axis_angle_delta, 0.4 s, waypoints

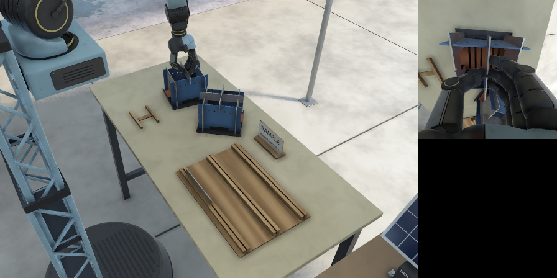R 649 289 1002, 9 -2 -100, 97 -21 9, 0, tips 0 -13 175, 30 9 177, 0 8 178, -30 8 178. Camera -106 -1020 1940, 41 61 -67, 83 -56 0

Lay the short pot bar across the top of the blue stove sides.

position: 0.0 0.0 0.4; rotation: -0.26 0.90 -0.34 0.1; gripper: 0.2; thumb: 0.0 -0.3 0.0; index: 0.0 0.3 0.0; middle: 0.0 0.3 0.0; ring: 0.0 0.3 0.0
